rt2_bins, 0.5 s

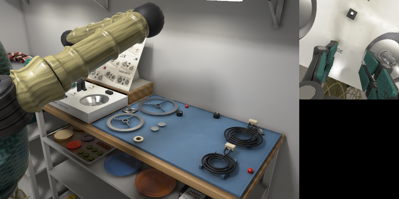R 558 169 975, 0 1 -100, 19 -98 -1, 53. Base. Camera -146 -884 1444, 71 58 -41, 63 -77 0

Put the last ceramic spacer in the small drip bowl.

0 117 35 126 128 127 118 135 128 128 128
